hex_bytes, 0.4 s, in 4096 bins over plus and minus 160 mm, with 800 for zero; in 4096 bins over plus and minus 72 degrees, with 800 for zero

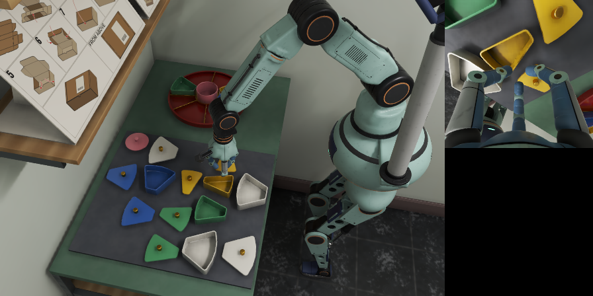R -2 1100 839, -2 100 0, -13 0 99, 26, tips 0 -21 146, 18 11 147, -18 11 146. Base. Camera 1177, 0 77 64, 100 0 0

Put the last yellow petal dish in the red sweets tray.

7D879E8288007F584CD0C800800800800800800800800800800800800
